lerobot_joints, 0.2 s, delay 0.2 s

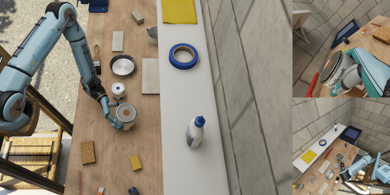R joints -67 76 -22 122 108 -56 93, 615 33 95, 95 -25 -17, -26 -97 0, 96, tips 12 -12 123, 21 108 123, 3 104 125, -13 105 122, -28 105 101. Torso joints 820. Camera 710 -530 1263, 1 49 -87, 100 -1 1
{"j1.pos": -67.4, "j2.pos": 76.4, "j3.pos": -21.6, "j4.pos": 122.0, "j5.pos": 107.9, "j6.pos": -56.3, "j7.pos": 93.1, "grip.pos": 100, "thumb_x.pos": 11.8, "thumb_y.pos": -11.5, "thumb_z.pos": 122.8, "index_x.pos": 20.9, "index_y.pos": 108.1, "index_z.pos": 123.3, "middle_x.pos": 2.6, "middle_y.pos": 103.7, "middle_z.pos": 125.1, "ring_x.pos": -13.1, "ring_y.pos": 104.5, "ring_z.pos": 122.2, "little_x.pos": -28.0, "little_y.pos": 105.2, "little_z.pos": 101.3, "t1.pos": 819.8}

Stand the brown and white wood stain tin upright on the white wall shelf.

{"j1.pos": -67.6, "j2.pos": 74.4, "j3.pos": -22.1, "j4.pos": 123.5, "j5.pos": 107.6, "j6.pos": -56.4, "j7.pos": 92.6, "grip.pos": 90, "thumb_x.pos": 18.3, "thumb_y.pos": 25.3, "thumb_z.pos": 127.0, "index_x.pos": 19.8, "index_y.pos": 91.8, "index_z.pos": 127.8, "middle_x.pos": 4.5, "middle_y.pos": 88.8, "middle_z.pos": 125.0, "ring_x.pos": -12.6, "ring_y.pos": 101.0, "ring_z.pos": 123.1, "little_x.pos": -28.0, "little_y.pos": 105.3, "little_z.pos": 101.2, "t1.pos": 820.0}
